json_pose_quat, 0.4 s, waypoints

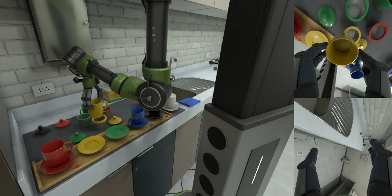R 425 -456 253, 70 -48 -52, 43 -30 85, 126, tips 0 -75 146, 12 74 147, -12 74 147. L 365 408 180, 1 0 -100, 81 -58 1, 67, tips 0 41 145, 12 -43 147, -12 -43 147. Base. Camera -343 418 482, 85 -35 -39, -39 -92 -1
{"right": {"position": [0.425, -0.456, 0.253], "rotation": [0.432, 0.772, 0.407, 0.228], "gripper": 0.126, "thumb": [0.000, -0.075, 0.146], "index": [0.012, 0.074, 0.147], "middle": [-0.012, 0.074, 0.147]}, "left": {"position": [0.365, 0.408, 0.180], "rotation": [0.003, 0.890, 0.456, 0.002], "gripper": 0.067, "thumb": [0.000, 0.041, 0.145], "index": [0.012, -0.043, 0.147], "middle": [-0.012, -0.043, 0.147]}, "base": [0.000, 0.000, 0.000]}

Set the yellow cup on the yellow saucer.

{"right": {"rotation": [0.432, 0.772, 0.406, 0.228]}, "left": {"position": [0.254, 0.445, 0.138], "rotation": [-0.001, 0.840, 0.543, 0.003], "gripper": 0.053, "thumb": [0.000, 0.023, 0.142], "index": [0.012, -0.027, 0.145], "middle": [-0.012, -0.027, 0.145]}}
